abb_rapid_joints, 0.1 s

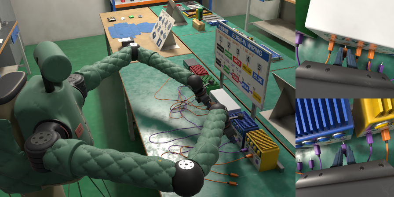R joints 91 22 -98 92 67 -69 63, 889 59 50, 43 9 -90, 22 -98 0, 13. L joints 91 60 -98 109 62 -71 68, 828 366 53, 46 10 -88, 23 -97 0, 13. Torso joints 555. Camera 517 -1076 1024, -3 85 -52, 100 -1 -7
T_ROB_R: MoveAbsJ [91.1,22.5,-97.8,92.4,66.9,-69.3,63.2], vmax, fine, tool0;
T_ROB_R: g_MoveTo 12.8;
T_ROB_L: MoveAbsJ [91.3,60.1,-98.2,109.3,61.8,-70.9,68.3], vmax, fine, tool0;
T_ROB_L: g_MoveTo 12.8;
Set_torso [555.2];

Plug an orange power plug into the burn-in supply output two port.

T_ROB_R: MoveAbsJ [91.1,21.7,-97.8,90.5,67.5,-68.9,62.0], vmax, fine, tool0;
T_ROB_R: g_MoveTo 0.0;
T_ROB_L: MoveAbsJ [91.3,59.5,-98.1,107.9,62.2,-70.5,67.6], vmax, fine, tool0;
T_ROB_L: g_MoveTo 0.0;
